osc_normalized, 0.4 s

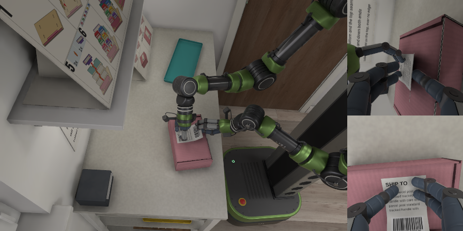R 577 -17 886, 4 0 -100, 8 -100 0, 22, tips 0 -19 144, 12 19 146, -12 20 145. L 496 -23 906, 87 -23 -43, -45 -4 -89, 20, tips 0 19 145, 12 -18 147, -12 -18 147. Base. Camera 711 508 1823, -10 -55 -83, -99 8 7

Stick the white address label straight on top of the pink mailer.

[0.000, 0.000, 0.000, 0.000, 0.000, 0.000, 0.58, 0.000, 0.000, 0.000, 0.000, 0.000, 0.000, 0.000, 0.000, 0.000, -0.031, -0.001, -0.002, 0.000, 0.000, 0.000, 0.68, 0.000, 0.000, 0.000, 0.000, 0.000, 0.000, 0.000, 0.000, 0.000, 0.000, 0.000, 0.000]
